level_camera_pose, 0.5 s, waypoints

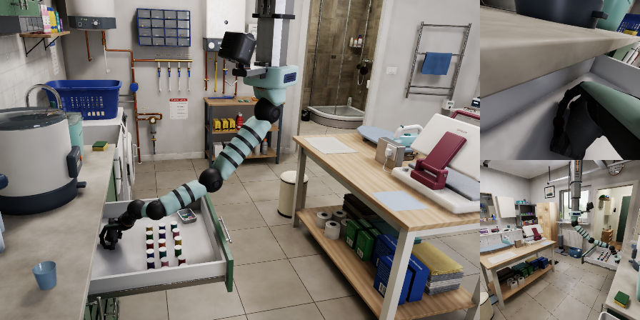R -513 874 1201, -27 91 -31, -68 5 74, 7, tips 16 28 108, 22 58 110, 5 43 69, -11 40 61, -27 38 55. Base. Camera 872, 1 37 93, 100 -4 0
R372719550473591469432505574007t500500500i500500500m500500500r500500500l500500500 B500500500

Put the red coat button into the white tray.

R378713556479593471425503566000t500503499i500497499m500501497r500501499l500501498
